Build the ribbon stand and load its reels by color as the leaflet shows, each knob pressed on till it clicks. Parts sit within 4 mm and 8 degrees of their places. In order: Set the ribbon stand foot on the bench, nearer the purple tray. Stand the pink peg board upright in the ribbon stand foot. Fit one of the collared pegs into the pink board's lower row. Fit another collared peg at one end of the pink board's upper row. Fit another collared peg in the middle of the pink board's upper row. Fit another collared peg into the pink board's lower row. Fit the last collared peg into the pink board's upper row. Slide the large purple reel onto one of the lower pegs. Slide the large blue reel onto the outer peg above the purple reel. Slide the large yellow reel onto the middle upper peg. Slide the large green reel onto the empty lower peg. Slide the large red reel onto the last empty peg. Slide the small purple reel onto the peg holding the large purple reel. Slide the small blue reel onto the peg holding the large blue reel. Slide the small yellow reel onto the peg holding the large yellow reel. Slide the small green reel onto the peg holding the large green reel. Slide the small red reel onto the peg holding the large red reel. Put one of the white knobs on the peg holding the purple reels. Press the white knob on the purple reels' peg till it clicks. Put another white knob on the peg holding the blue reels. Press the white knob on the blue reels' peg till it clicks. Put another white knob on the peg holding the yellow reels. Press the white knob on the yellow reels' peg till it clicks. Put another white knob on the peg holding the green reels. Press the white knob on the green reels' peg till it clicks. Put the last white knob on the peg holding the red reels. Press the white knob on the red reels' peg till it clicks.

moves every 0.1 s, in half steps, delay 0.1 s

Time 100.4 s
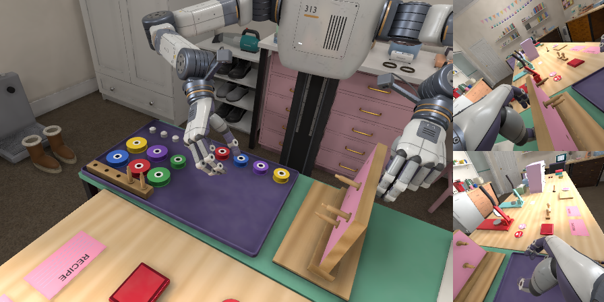C537 R499596372562573472447513416045t515517624i524577625m506577625r490540566l479539559e450562483 L575591350474595482545529585046t515484624i524423626m507423625r490460566l479461559e677534400

R406506520515494538500
R406506520515494538500
R404506518513494538500
R404508518513494536500
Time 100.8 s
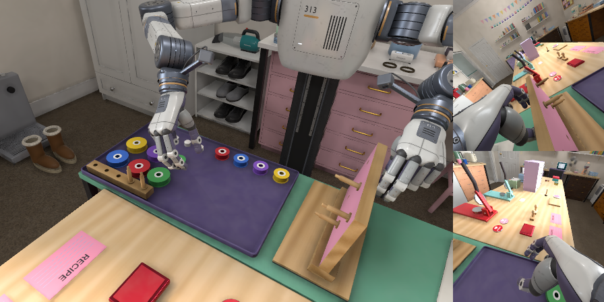C537 R478598376541589482448507415045t515517624i524577625m506577625r490540566l479539559e447556486 L575591350474595482545529585046t515484624i524423625m507423625r490460566l479461559e677534400

R404508518514494536500e496478507 Li499499501
R406508520515494538500e497474503
R410514519514494536500
R420528517512494532500
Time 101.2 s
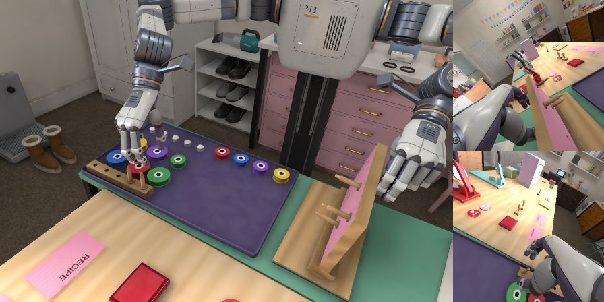C537 R457600380517598493451502413045t515517624i524577625m506577625r490540566l479539559e446552487 L575591350474595482545529585046t515484624i523423626m507423625r490460566l479461559e677534400

R439538512508496525500 Li501500500
R467542508505498513500
R488532503
hold
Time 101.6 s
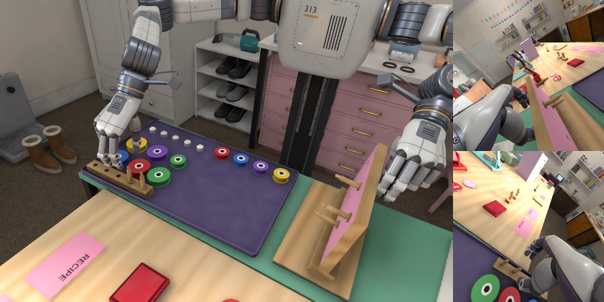C537 R444607383500600500453500412045t515517624i524577625m506577625r490540566l479539559e446552488 L575591350474595482545529585046t515484624i523422626m507423625r490460566l479461559e677534400

R502504500
hold
Li501501499
hold
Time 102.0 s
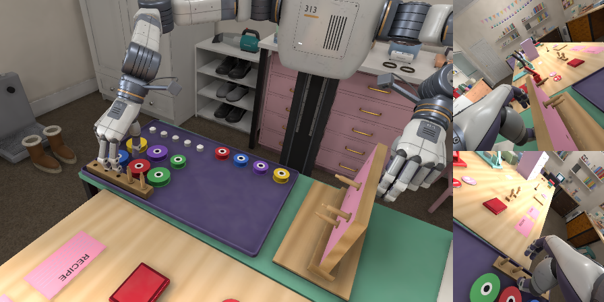C537 R444609383500600500453500412045t515517624i524577625m506577625r490540566l479539559e446553488 L575591350474595482545529585046t515484624i524423625m507423625r490460566l479461559e677534400

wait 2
R500514500t500505500i500495500m500496500
R500530500500502500500
R500536500t500505500i500495500m500496500
R500534500t500505500i500495500m500496500 Li500499501
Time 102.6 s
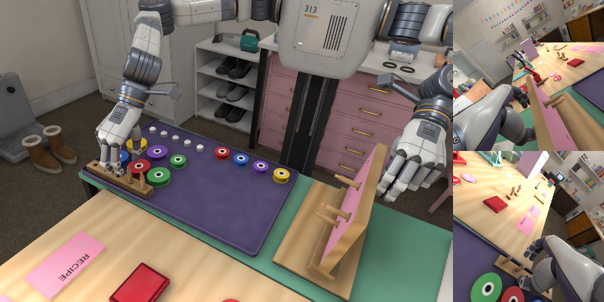C537 R444612383500600500452500412037t515521625i524573625m506573625r490540566l479539559e447555488 L575591350474595482545529585046t515484624i524423625m507423625r490460566l479461559e677534400

R500530500t500504500i500495500m500496500
R500528500t500504500i500495500m500496500 Li499499501
R500524500t500505500i500495500m500496500
R500520500t500505500i500495500m500496500
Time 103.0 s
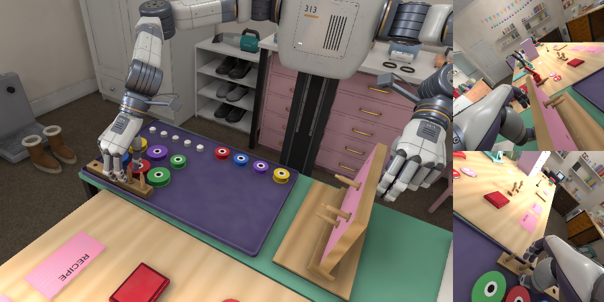C537 R444619383500600500452500412028t515525625i524567625m506569625r490540566l479539559e447557487 L575591350474595482545529585046t515484624i524422626m507423625r490460566l479461559e677534400

R500512500t500505500i500495500m500496500
Rt500505500i500495500m500496500
Rt500505500i500495500m500496500
Rt500505500i500495500m500496500 Li501501499
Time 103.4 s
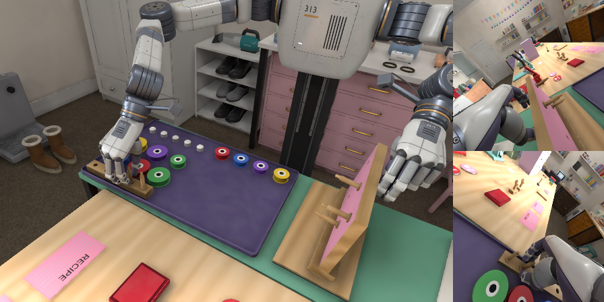C537 R444621383500600500452500412016t515531625i524561625m506564625r490540566l479539559e448559487 L575591350474595482545529585046t515484624i523422626m507423625r490460566l479461559e677534400

Rt500505500i500495500m500496500
Rt500505500i500494500m500496500
Rt500505500i500494500m500496500
R500496500t500501499i500494499m500496500
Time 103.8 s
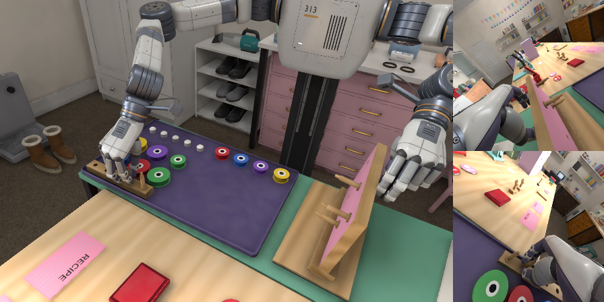C537 R444621383500600500452500412006t515536625i524555626m506559625r490540566l479539559e447559487 L575591350474595482545529585046t515484624i524423625m507423625r490460566l479461559e677534400

R500478500t500500499i499500499m500496500e498486499
R502454500m500496500e495474505 Li500499500
R512436499497500497500t500503500i499499500m501500500e494472508
R527436500495502489500t501508498i499495499m500500499r500501499l500500499e494478510
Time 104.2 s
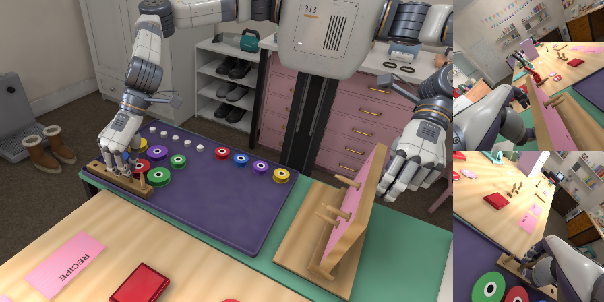C537 R444615383500600500452500412004t515536624i523554625m506555625r490540566l479539559e447556487 L575591350474595482545529585046t515484624i524423625m507423625r490460566l479461559e677534400

R553454498493504477500r500500497l500500497e496492509
R575476495489506470500m500497499e497500507
R585494495486506466500i499496499m500496499r500500497 Li500500501
R587498496486506464500t500505499m500495498r500500497l500500498
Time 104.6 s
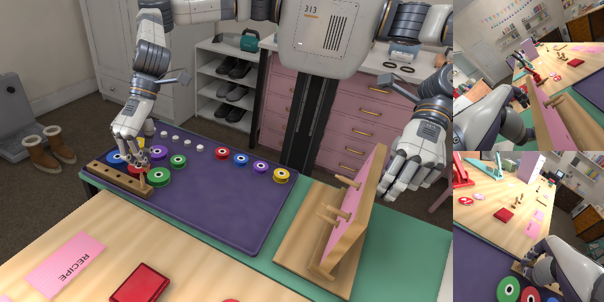C537 R457606382516598493450502414000t515539624i523551625m506557625r491540563l479540557e446554489 L575591350474595482545529585046t515484624i524423625m507423625r490460566l479461559e677534400

R590502498485506462500i500497499l500501498
R589502496485508462500r499501497l500501498
R587502496486508464500
R589500496486506464500
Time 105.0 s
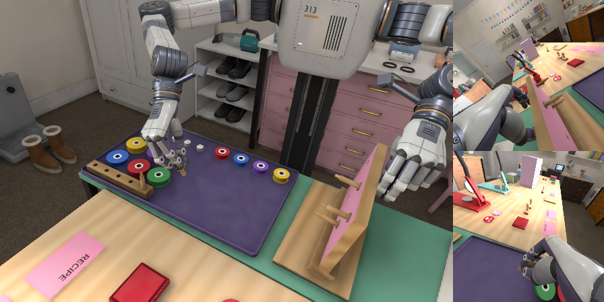C537 R476606381541589481446506416000t515538624i524550625m506556625r490540560l478540554e446558491 L575591350474595482545529585046t515484624i524422626m507423625r490460566l479461559e677534400

R592500497486506464500e505528503
R592502497485506462500i499499500r500501499l500500499e508530498
R591502495485506462500e510536498
R589504496486506464500 Li500501499
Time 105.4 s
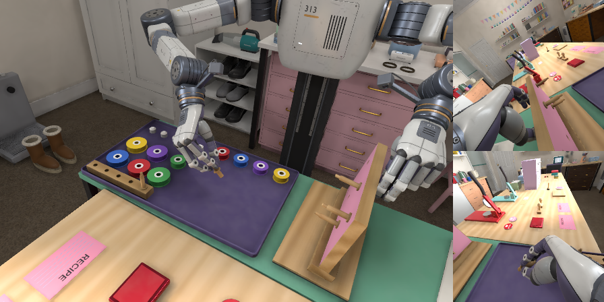C537 R496606380561574470445512417000t515539624i524551625m506556625r490541559l478541554e447564491 L575591350474595482545529585046t515484624i524422626m507423625r490460566l479461559e677534400

R591504495486506464500
R591502495486506464500
R592502497486506464500
R594504497485508462500
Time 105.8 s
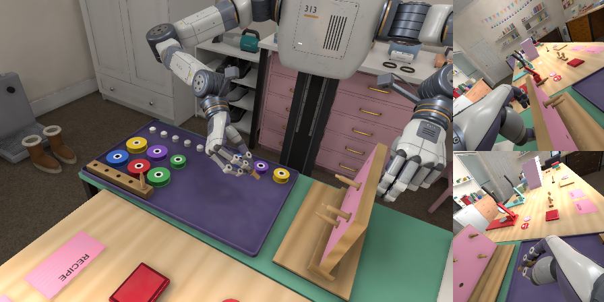C537 R516605378575553461445518418000t515539624i523551625m506556625r490542558l478541553e451575490 L575591350474595482545529585046t515484624i523424625m507423625r490460566l479461559e677534400

R593504495485508462500 Li501499500
R595506494486506464500e565596495
R594508490486506466500t500506498e577594494
R593510487487506470500t500505498r500501499l501500499e586592492
